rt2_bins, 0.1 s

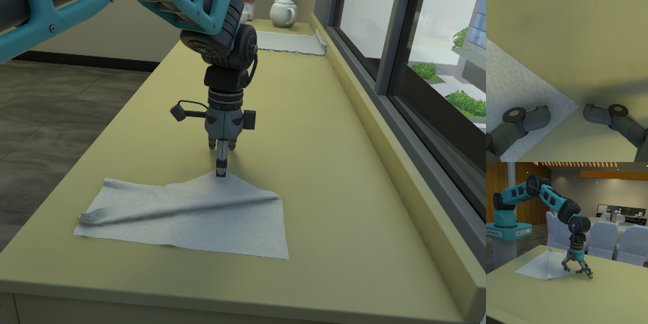R 624 -231 3, 0 0 -100, 100 7 0, 24, tips 0 -20 107, 19 85 110, 0 19 109, -19 85 110. Camera -99 -272 385, 89 0 -45, 4 -100 8

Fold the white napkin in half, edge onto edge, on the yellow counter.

0 128 128 127 128 128 128 198 128 129 128 128 128 128 128 128 128 128 128 128
